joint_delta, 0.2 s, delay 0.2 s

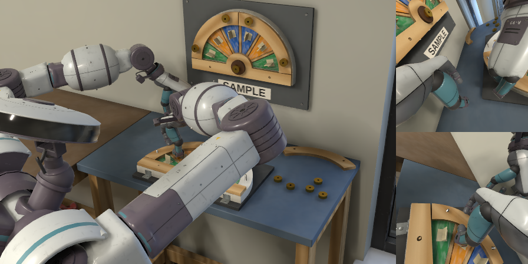R joints 144 1 -109 86 103 -36 7, 689 345 875, 3 0 -100, 25 97 1, 20, tips 24 30 133, 25 86 135, 9 55 79. L joints 140 71 -99 92 105 -58 -18, 793 445 928, 2 0 -100, -81 59 -2, 29, tips 21 -24 153, 22 -91 154, 9 -55 92. Torso joints 269. Camera -110 -924 1755, 51 72 -48, 80 -60 -5

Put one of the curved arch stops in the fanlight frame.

R500500499500499500501504t500497500i500502500m500500500 L500500500500500500500501t500500500i500500500m500500500
